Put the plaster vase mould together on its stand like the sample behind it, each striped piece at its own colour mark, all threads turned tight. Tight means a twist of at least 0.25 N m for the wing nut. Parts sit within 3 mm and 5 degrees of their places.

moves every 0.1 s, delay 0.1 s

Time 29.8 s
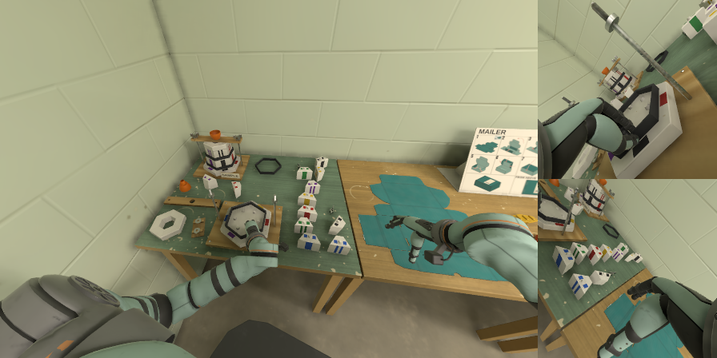C542 R586617306494600500496500600081t513491604i518588605m503588605e622588218 L481651337483593533536537414001t512468604i518455606m503454605e429627269 E524538

R490526506501522523500t500513500i500488500m500488500 L499499500t500501500i499499500m500499500
R489527506504524525500t500511500i500490500m500489500 Lt500502500i499498500m500498500
R489526505507524525500t500511500m500496500 Lt500502500i500498500m500498500
R489525504508522521500t500503500i500499500m500499500 Lt500506500i500493500m500495500
R489523503508518517500t500507500i500497500m500498500 L499497499t500511500i500488499m500490500
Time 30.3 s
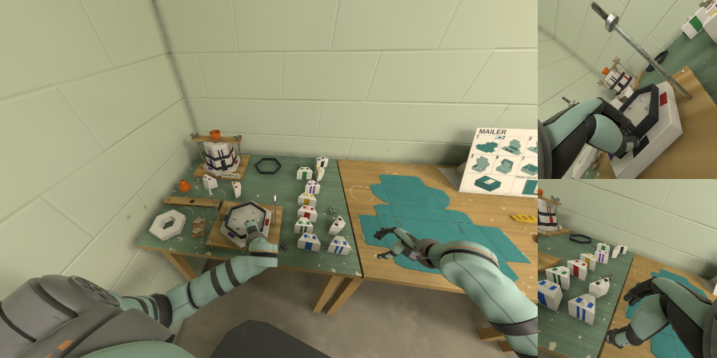C542 R580632310455588517536500593051t513509605i518572606m503573605e612604211 L481651337483593533536537414007t512471604i517452606m503451605e429627268 E524538

R491518503506513512500t500499500i500499500 L500489500t500511500
R493513503505509508500 L501478504499501500500i501494500e502499507
R496506501503505504500m500499500 L503466513494507498500t501502500e500495518
L506456521489514495500e500491527
L508454526485520494500
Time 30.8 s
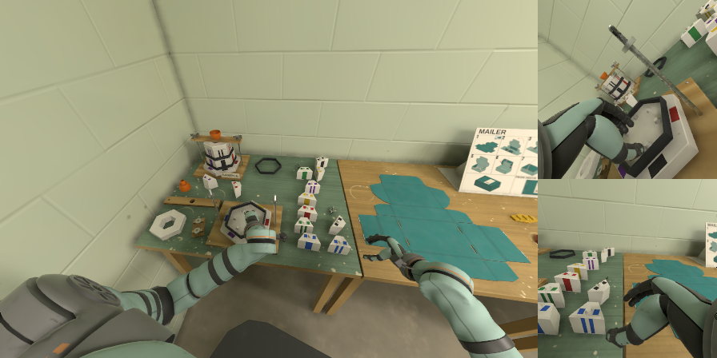C542 R576639313445576534553500585049t513509605i518571606m504571605e601616205 L482640341487595528530531410028t512481604i518441605m503441605e430626272 E524538

L509457528483522495500
L508463525485520496500e514485535
R500499499 L507469521488516498500e514485532
L505476516492511499500e513487524
L504483510495506499500e510491516
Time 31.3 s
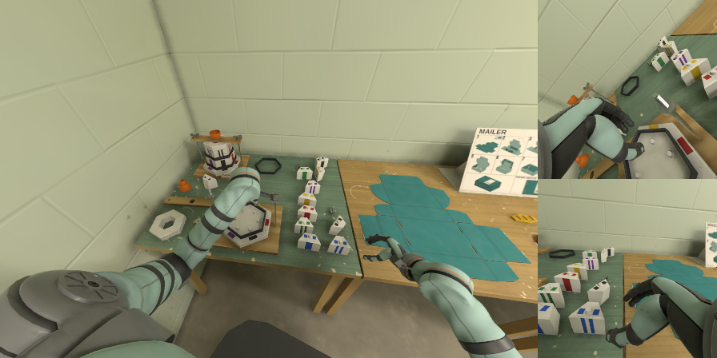C542 R576639312446577534553500585050t513508605i518571606m504571605e600616205 L487620354499600503497503400027t513481604i518441606m503441605e436618290 E524538

L502490504498503499500
hold
hold
hold
B503502504
B513508516
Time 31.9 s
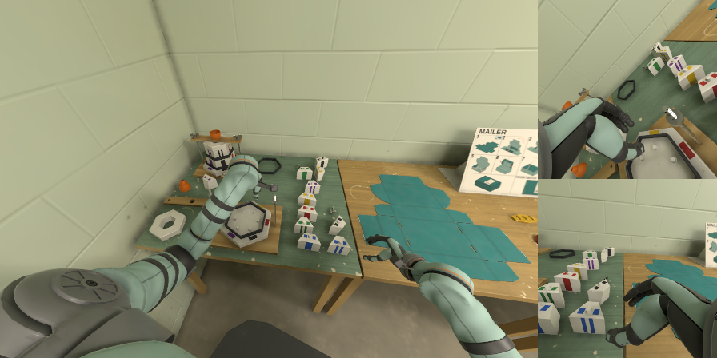C542 R576639312446577534553500585050t513508605i518571606m504571605e600616205 L488617355500600500492500400027t513481604i518441606m503441605e438616294 E524538

B526517533
B536525547
B542530554
B544531555
B540528551
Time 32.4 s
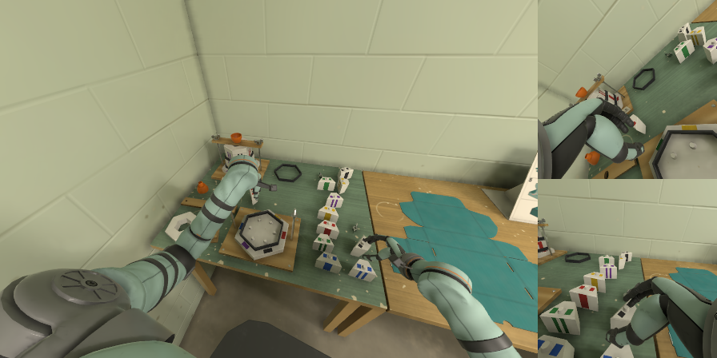C542 R575639313445577534553500585050t513508605i518571606m504571605e599616206 L487617356500600500493500400027t513481604i518441606m503441605e437616295 E524538

B531521541
B519513525
B507505509
hold
hold
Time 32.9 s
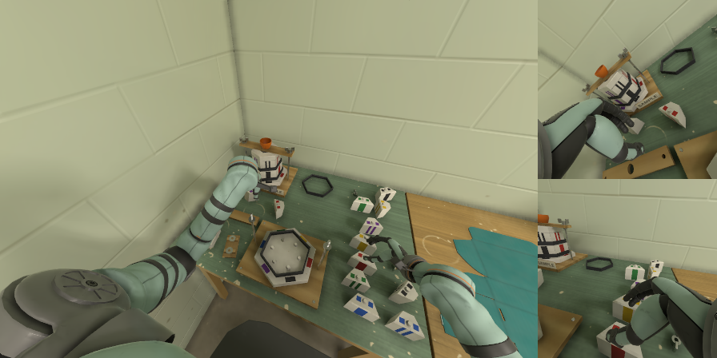C543 R576639311446577534553500585050t513508605i518571606m504571605e601616201 L488618354501600500493500400027t513481604i518441606m503441605e439616291 E524538

hold
hold
hold
hold
hold
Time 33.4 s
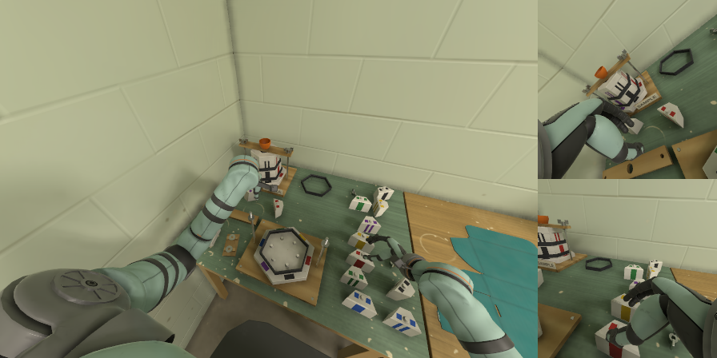C543 R576639312446577534553500585050t513508605i518571606m504571605e600616205 L488617355500600500493500400027t513481604i518441606m503441605e438616294 E524538

hold
hold
R499507498
R498514497
R499514497
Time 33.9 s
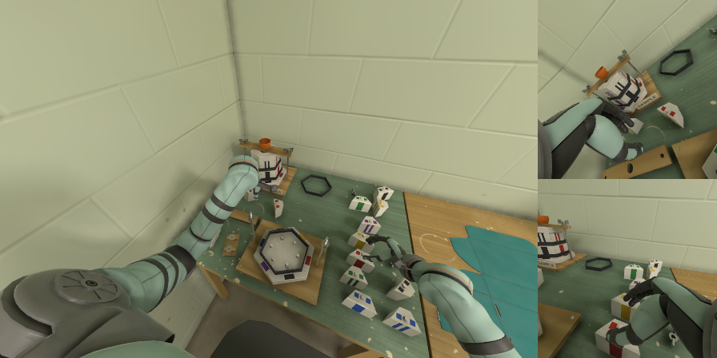C542 R576641312445577534553500585050t513508605i518571606m504571605e600616205 L488617356500600500493500400027t513481604i518441606m503441605e438616295 E524538

R499511498
R499506499
hold
R500499499
hold
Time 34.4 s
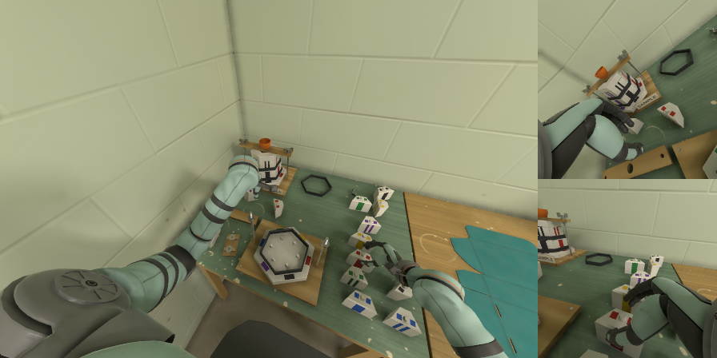C542 R576646312446577534553500585050t513508605i518571606m504571605e598617203 L488617355500600500493500400027t513481604i518441606m503441605e438616294 E524538

R500499499t500503500i500498500m500497500
R500503499t500505500i500496500m500495500
R499508500i500496500m500495500
R499511500t500504500i500495500m500495500
R500512500500499500500t500504500i500495500m500495500
R500510500t500504500i500494500m500495500
